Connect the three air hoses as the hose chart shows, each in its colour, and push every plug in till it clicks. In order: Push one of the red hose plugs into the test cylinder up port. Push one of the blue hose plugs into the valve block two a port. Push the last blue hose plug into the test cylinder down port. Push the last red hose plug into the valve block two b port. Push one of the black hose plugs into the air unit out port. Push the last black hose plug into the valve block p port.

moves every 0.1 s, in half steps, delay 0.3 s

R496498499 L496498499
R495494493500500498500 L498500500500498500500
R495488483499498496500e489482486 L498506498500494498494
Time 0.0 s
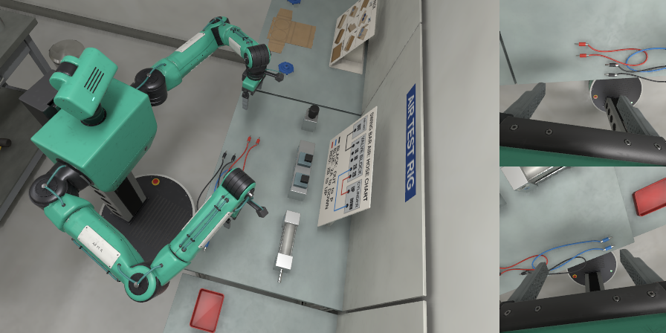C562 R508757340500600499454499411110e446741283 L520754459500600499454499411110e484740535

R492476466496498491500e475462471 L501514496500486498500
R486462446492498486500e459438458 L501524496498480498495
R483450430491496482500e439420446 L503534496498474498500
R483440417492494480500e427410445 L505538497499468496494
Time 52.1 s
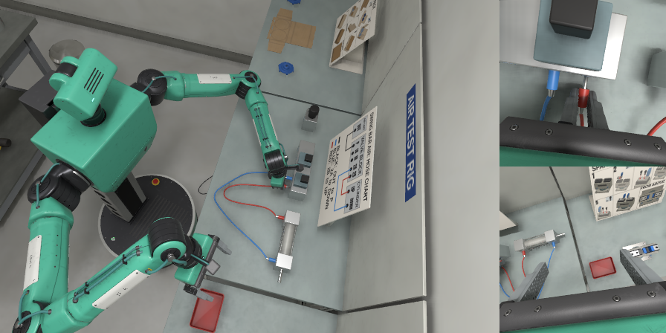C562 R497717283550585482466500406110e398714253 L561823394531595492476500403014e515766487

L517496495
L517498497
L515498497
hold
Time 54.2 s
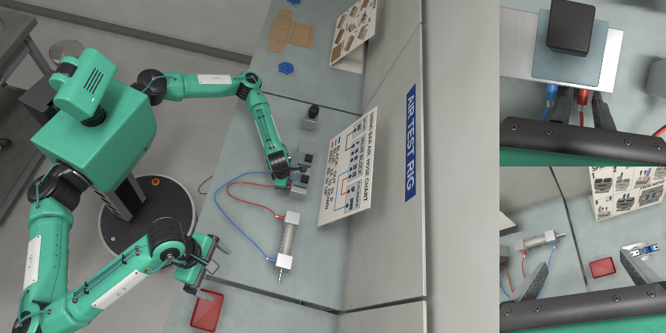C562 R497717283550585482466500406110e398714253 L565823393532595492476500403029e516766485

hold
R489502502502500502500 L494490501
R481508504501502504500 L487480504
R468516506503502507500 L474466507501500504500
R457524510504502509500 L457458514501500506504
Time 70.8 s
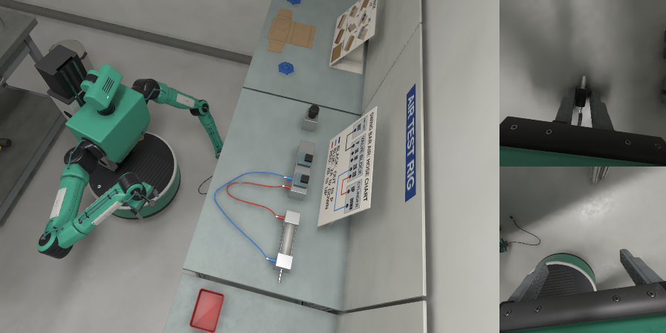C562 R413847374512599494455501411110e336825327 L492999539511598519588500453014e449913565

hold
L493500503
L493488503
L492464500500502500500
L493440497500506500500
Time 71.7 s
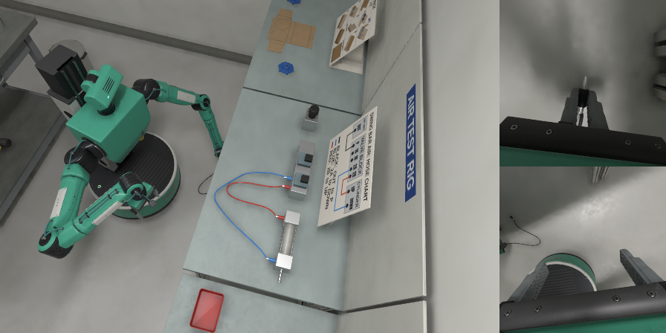C562 R413847374512599494455500411110e336825327 L490999539511598519586500450013e450909573

L477394479502524500500e511442547
L482392476502524500500e513442541
L486392475502526500500
L491390474502528500500
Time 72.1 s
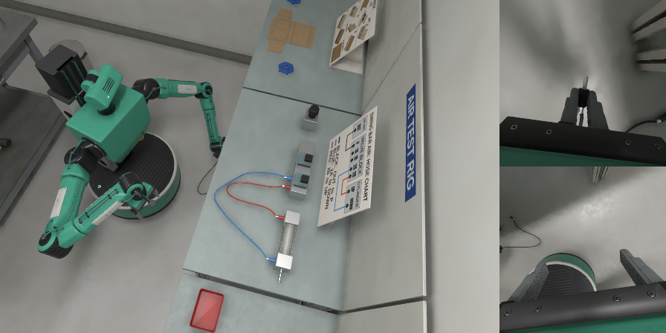C562 R413847374512599494455500411110e336824327 L485999536515597518578500438013e454896586

L493390474502526500500
L491392474500526500500
L491392474500526500500e508450522
L491390474502526500500e509450518
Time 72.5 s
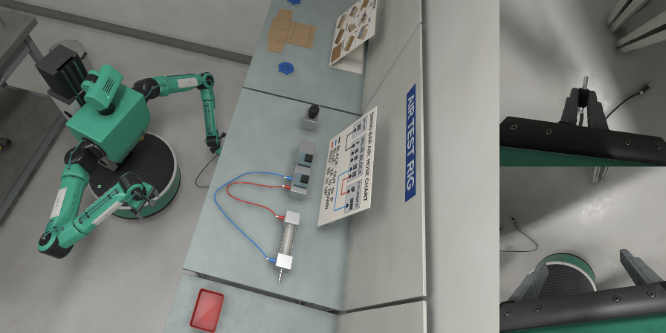C562 R413847374512599494455500411110e336825327 L482991530519597516563500422013e456884594

L491390472502528500500e505456515
L491392474500528500500e503458515
L493392474500526498500
L493392474500526498500
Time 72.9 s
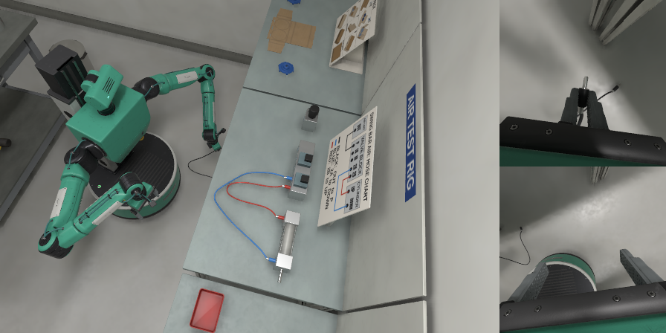C562 R413846374512599494455500411110e336825327 L480967524522597512547501412013e457873600

L491392474500526498500
L491392472500526500500
L491392474502526500500
L491392474502524498500
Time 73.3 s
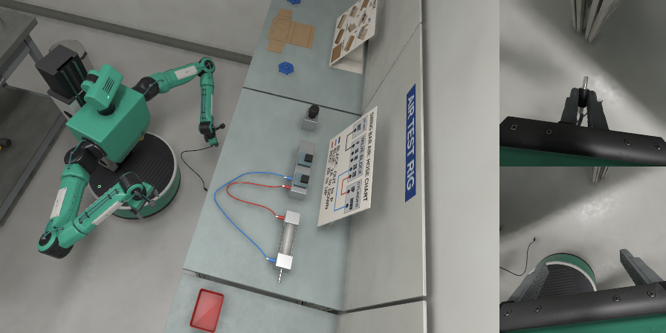C562 R413847374512599494455500411110e336825327 L478944519525596507528500404013e457865603

L495390475501522496500e513466494
L496390477499520494500
L499390482500516492500
L503390484500512490500
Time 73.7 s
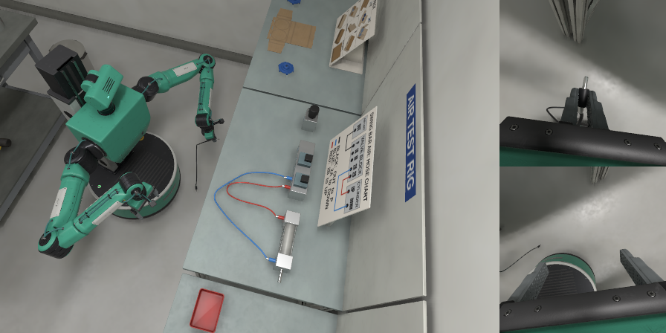C562 R413847374512599494455500411110e336825327 L476924514527596504511501401013e458858604

L507390485501508486500
L507390485501506486500
L509388485501506486500e523462474
L509388485499506484500
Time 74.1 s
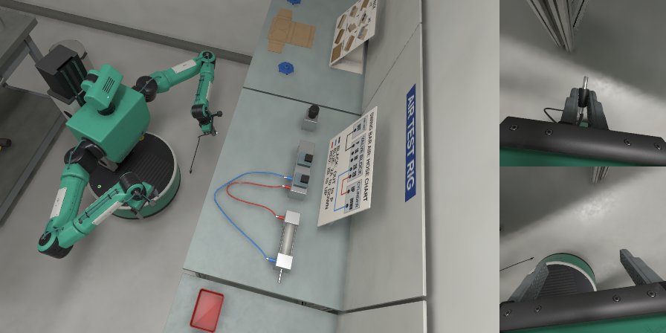C562 R413847374512599494455500411110e336824327 L477897509535594499498500400013e460852603

L507388485499508484500
L507388485499508485500
L507388485499506485500e519452475
L507388485499506485500e510428481
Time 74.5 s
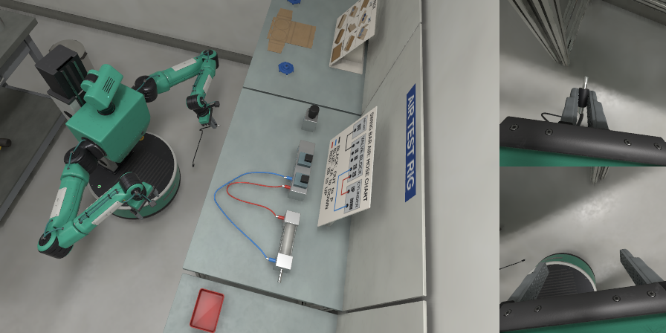C562 R413847374512599494455500411110e336824327 L478873506545589497493500400013e465844598

L507386485499508485500e499414484
L507386485499506485500e492410490
L507388485497506485500e488418490
L507386485497508485500e485426491
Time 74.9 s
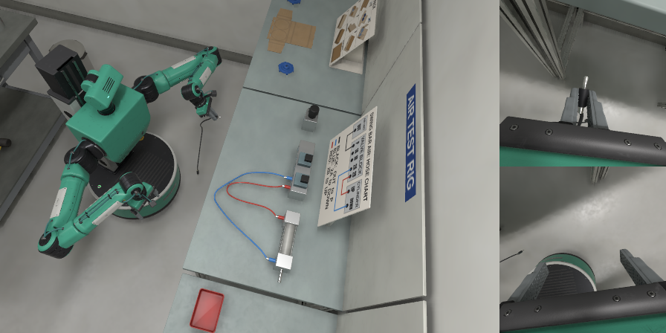C562 R413847374512599494455500411110e336824327 L480852503553584494488500401013e468833593

L507386487497508485500e481428490
L507388487497506485500e482432488
L505398487497506485500e484444489
L504414489498506487500e481450492
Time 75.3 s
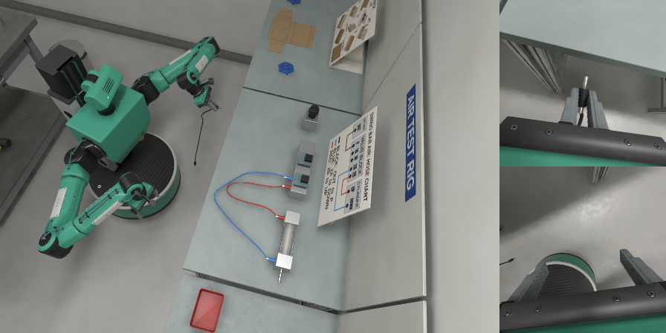C562 R413847374512599494455500411110e336825327 L482824499563577489482501402013e466815591

L503438493498504491500e485464495
L501460496499502494500
L500482500
hold
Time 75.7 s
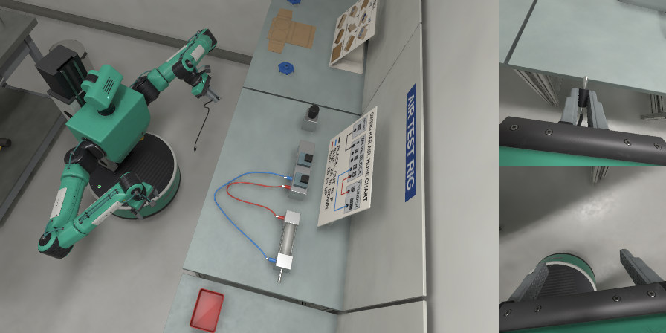C562 R413847374512599494455500411110e336825327 L483804496569571485478501402013e461802589

hold
hold
hold
L498498502
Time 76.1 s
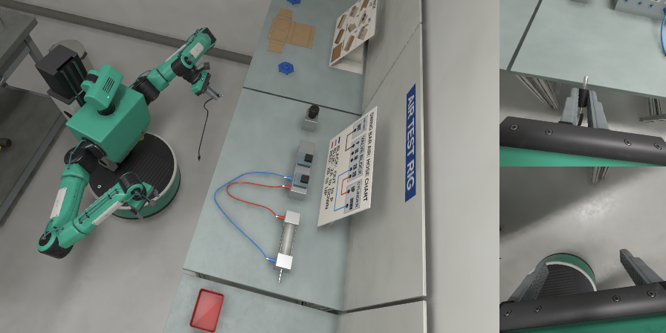C562 R413847374512599494455500411110e336824327 L483800496570569484478501403013e460799589

L496498501
hold
hold
hold
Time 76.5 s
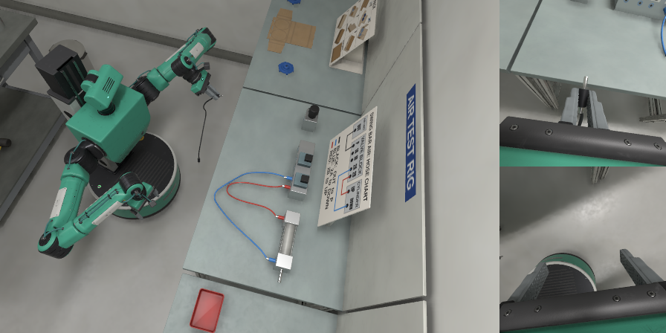C562 R413847374512599494455501411110e336824327 L483800496570569484478501403013e460799589

hold
hold
hold
hold
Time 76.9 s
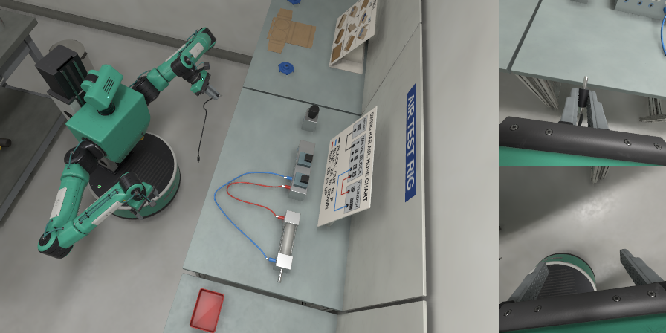C562 R413847374512599494455501411110e336824327 L483800496570569484478501403013e460799589

hold
hold
hold
hold
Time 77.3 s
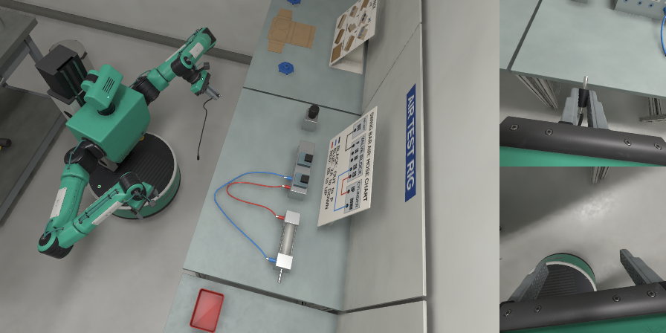C562 R413847374512599494455501411110e336824327 L483800496570569484478501403013e460799589

R500492502e502494500 L498492502e500496500
R500484502e502486500 L498484502e500488500
R498478500e502480500 L498478502e502480500
R498472500e500474500 L498472502e502474500
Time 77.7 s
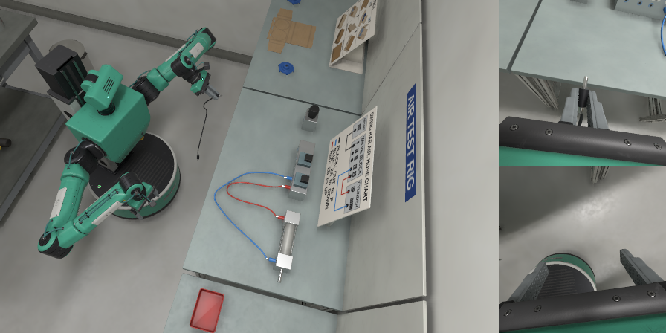C562 R413847374512599494455501411110e336824327 L483800496570569484478501403013e460799589

R498466502e500468500 L498466502e502468500
R498460502e502462500 L500460502e502462500
R498454502e502458500 L500454500e502458500
R498450500e504456501 L498450500e500456498
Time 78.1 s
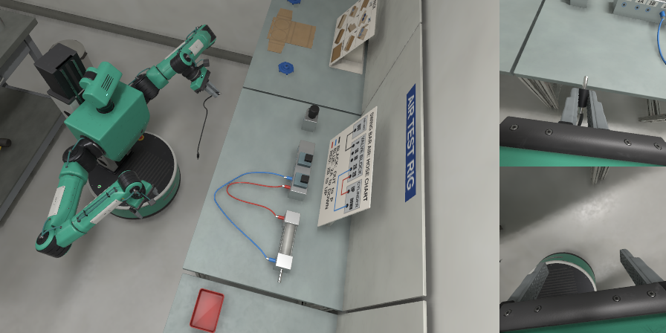C562 R413841374512599494455501411110e336820327 L483795496570569484478501403013e460795589

R500450500e504458501 L498450502e501458496
R500452502e504458501 L498452502e500460498
R498460502e502462500 L498460502e502462498
R498460502e502462500 L498458500e502460500
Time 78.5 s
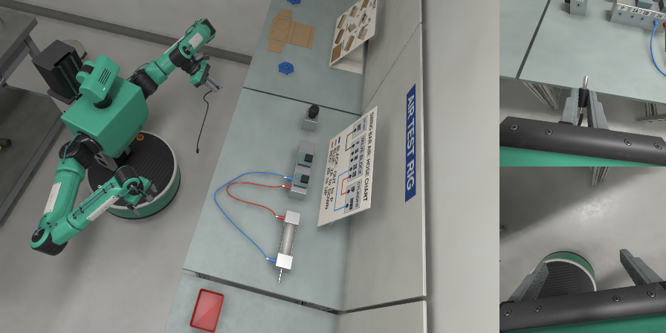C562 R413833374512599494455500411110e336811327 L483787496570569484478501403013e460786588

R498458500e502460500 L498456500e500460500
R500458502e502462500 L498458502e500462498
R500462502e502464500 L498462502e502466500
R498466502e502466500 L498466502e502466500
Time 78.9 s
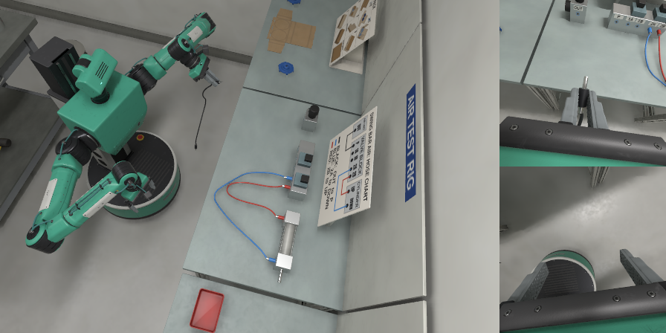C562 R413824374512599494455500411110e336802327 L483777496570569484478501403013e460777588

R498462500e502464500 L498462502e502464500
R498458500e502462500 L498460502e502462498
R498458502e502460500 L498460500e502462498
R498460502e502462500 L498460500e502462498
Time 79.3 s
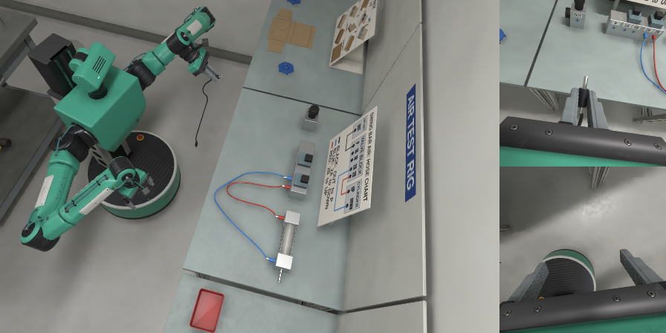C562 R413815374512599494455500411110e336794327 L483768496570569484478501403013e460769588

R500460502e502462500 L498458502e500462500
R500464502e502464500 L498462502e500464500
R498462502e502466500 L498462502e502466500
R498464500e502466500 L498464502e502466500
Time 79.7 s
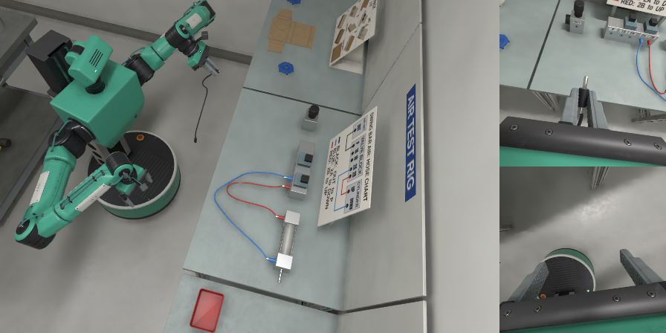C562 R413806374512599494455500411110e336786327 L483760496570569484478501403013e460761588

R498462500e502464500 L498462502e502464500
R498460502e502462500 L498460502e502462498
R498458502e502460500 L498458502e502460498
R498460502e502460500 L498458500e502460500
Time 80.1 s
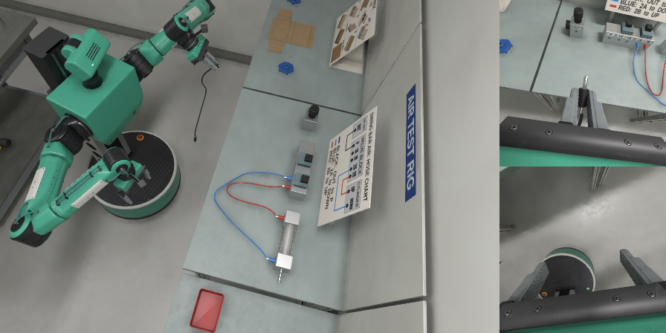C562 R413799374512599494455501411110e336778327 L483753496570569484478501403013e460753588

R498460502e502460500 L498460500e502460500
R498456500e502458500 L498456502e502460498
R498456500e502458500 L498456502e502460500
R498456502e502458500 L498456502e500458500
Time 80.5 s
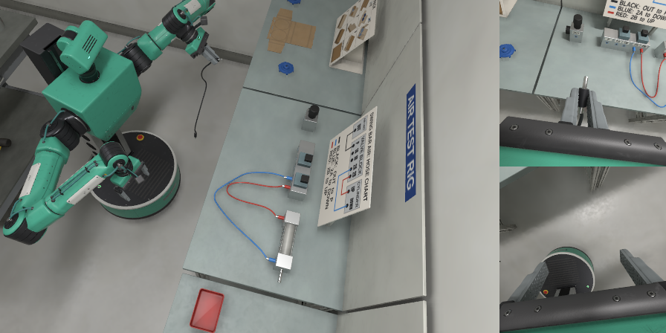C562 R413791374512599494455500411110e336769327 L483744496570569484478501403013e460744588

R500458502e504460501 L498458502e500460500
R500460502e504462501 L498460502e502462498
R498458502e502462500 L498458502e502462498
R498458502e502462500 L498458502e502462498
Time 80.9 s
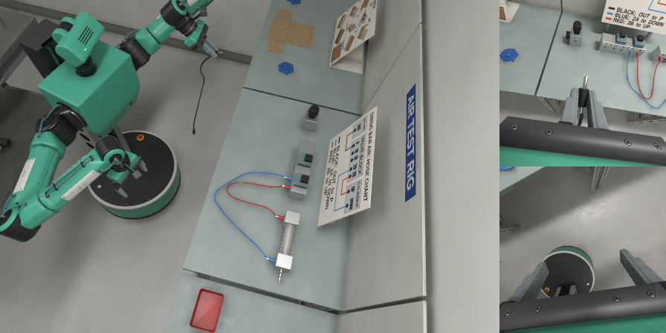C562 R413780374512599494455501411110e336760327 L483734496570569484478501403013e460735588

R498458502e502462500 L496458501e502462498
R498460502e502462500 L498458502e502460498
R498456500e502458500 L498456500e500458500
R498458500e502460500 L498458500e500460500
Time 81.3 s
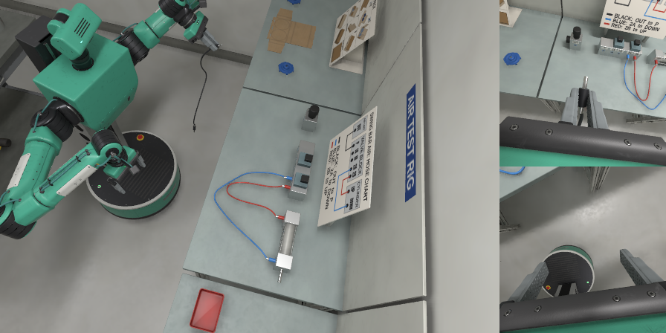C562 R413772374512599494455501411110e336752327 L483726496570569484478501403013e460727588

R498462502e502464500 L496462501e502464500
R498462502e502464500 L498462502e502464500
R498460502e502462500 L498462502e502464500
R498460502e502462500 L498460502e502464498
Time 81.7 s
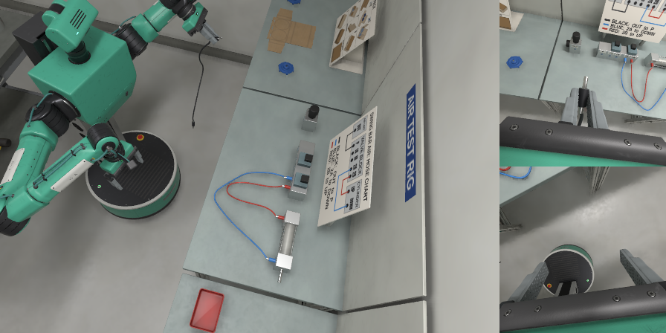C562 R413764374512599494455501411110e336743327 L483718496570569484477501403013e460718588

R498462502e502464500 L498462502e502464500
R498462502e502464500 L498462502e502464500
R498464502e502464500 L498464502e502464500
R498470502e500466500 L498468502e502466500
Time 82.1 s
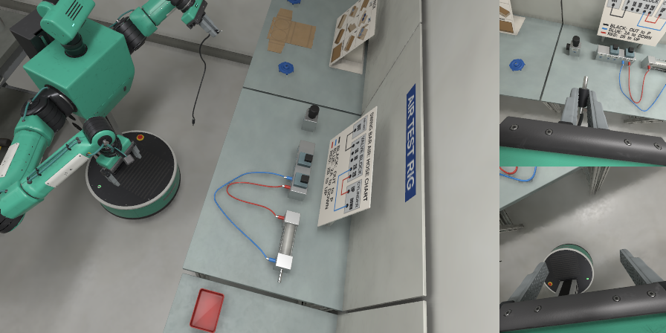C562 R413755374512599494455501411110e336735327 L483709496570569484478501403013e460710588

R498476500e500472500 L498476502e502472502
R498482500e502482500 L498482502e502482500
R498488502e502490500 L498488502e504492499
Le502498498
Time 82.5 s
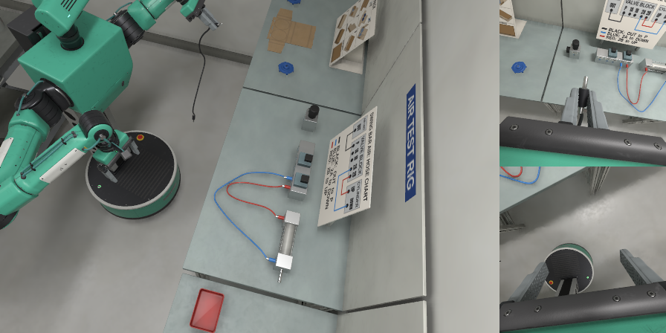C562 R413748374512599494455501411110e336727327 L483702496570569484478501403013e460702589

hold
hold
hold
hold
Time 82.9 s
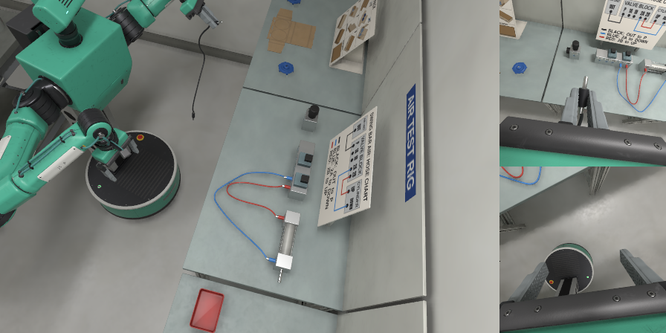C562 R413747374512599494455501411110e336724327 L483701496570569484478501403013e460699589

hold
hold
hold
hold
hold
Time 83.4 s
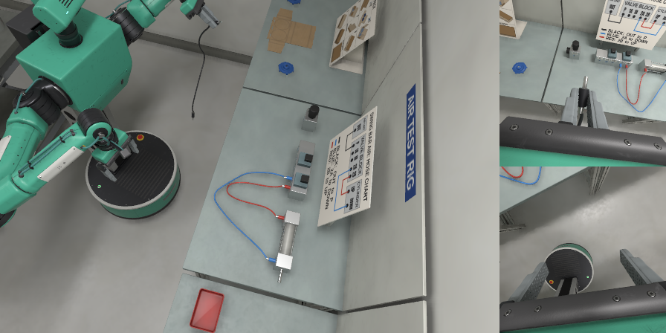C562 R413747374512599494455501411110e336725327 L483701496570569484478501403013e460699589

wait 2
B507500500
B520500500
B533500500
B543500500
